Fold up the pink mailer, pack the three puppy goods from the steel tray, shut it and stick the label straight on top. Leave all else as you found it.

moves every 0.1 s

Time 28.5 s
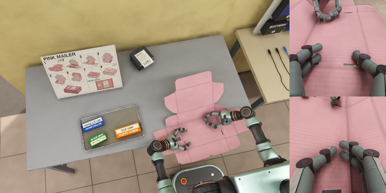C567 R599840351420559498469461587003t500491644i512511646m488511646e663790276 L565840325582545535533512406061t500538645i512462646m488458647e536787233

Lm500500501
Rt500496501 Lt500505501m500504500
R501508501t500495502i500501500m500500501 Lm500505499
Rt500494502 L500507498m500506499
L501497497502500503500m500506499
Rt500494502 L502484496505500504500t500507501i500499500
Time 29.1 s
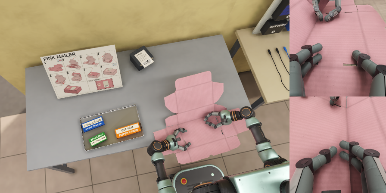C567 R599840351420559498469461587004t500490644i512511646m488510646e664790276 L565840325581546535533513406060t500539646i512462646m488461646e536787232

R501508500t500493503 L506479493511501504500t500505501m500501500
Rm500502502 L509483490515501505500t500500499i500498500m500498500
Rt500493503 L512490486517501505500t500498499
Rt500492503 L514492484519501506500i500498500m500497500
Rm500503502 L516493483518501506500
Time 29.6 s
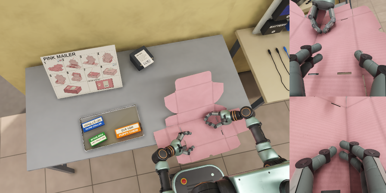C567 R599840351420560498469461587004t500490644i512512646m488510646e663790276 L569832319578543546529540413064t500542645i512460646m488461646e537784218

Rt500492504 L517493481518501506500t500501500i500498500m500497500
Rt500491504m500504502 L518494480518501505500
L518495480518501505500t500502500i500498500m500497500
Rt500490504m500505502 L518495480517501505500i500498500
L519495479518501506500t500502500i500498500
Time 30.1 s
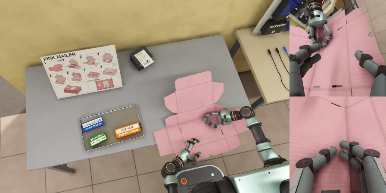C567 R599840351420560498469461587004t500490645i512512646m488510647e664790277 L579828308575534557522568430068t500543645i512458646m488458646e546778202

Rt500489504 L518495480518501506500i500498500
Rm500501500 L518496480518502506500t500502500i500498500m500498500
Rt500488504m500498499 L517496482518502505500
L516497483518501505500t500502500i500498500m500498500
Rt500487504m500498499 L515498484517501506500
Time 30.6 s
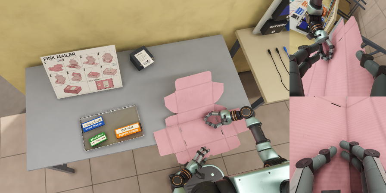C567 R599840351420560498469461587006t500490645i512512646m488513647e663790277 L588826297573521565513589456072t500545645i512456646m488456646e557772193

L514498485517501506500t500502500i500498500m500498500
Rt500487504 L511499488517501505500i500498500
Rt500486505 L508503491515501505500
L505519495510501503500
L502538500505501501500
